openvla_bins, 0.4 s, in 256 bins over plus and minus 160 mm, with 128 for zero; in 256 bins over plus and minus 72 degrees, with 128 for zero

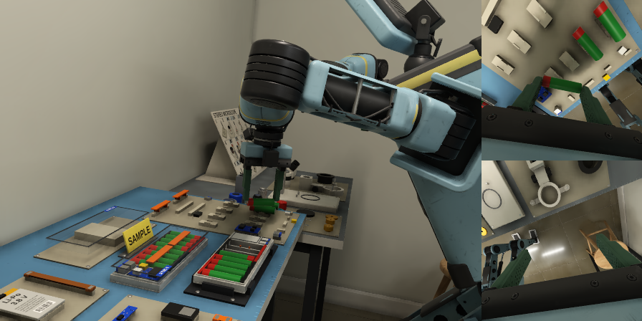R 461 -124 1650, -9 98 18, 40 -13 91, 110. L 49 81 1059, -10 98 18, 96 4 27, 64. Base. Camera 341, 9 -98 -18

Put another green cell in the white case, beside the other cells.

128 128 128 128 128 128 255 119 131 77 135 60 115 137 128 128 128
